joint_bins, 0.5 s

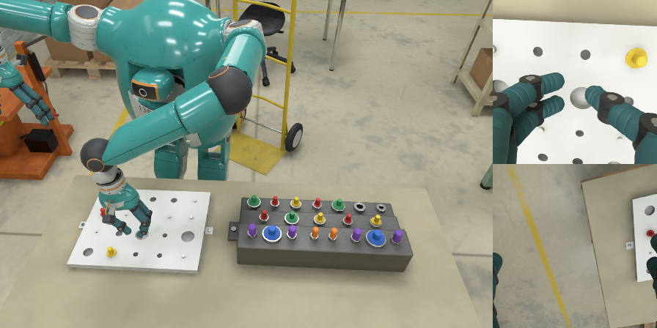R joints 95 93 -61 127 113 -95 -31, 340 -285 276, 0 0 -100, 0 100 0, 126, tips 0 -75 146, 12 74 147, -12 74 147. L joints 109 36 -101 87 -82 72 -9, 491 59 90, 4 12 -99, 17 -98 -11, 18, tips 0 18 146, 12 -17 146, -12 -17 146. Torso joints 469. Base. Camera 960 456 830, -71 -17 -69, -23 97 0

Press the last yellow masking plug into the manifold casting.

128 128 128 128 128 128 129 255 128 128 128 128 128 128 128 128 128 124 86 135 68 135 136 111 35 128 128 128 128 128 128 128 128 128 128 128 128 128
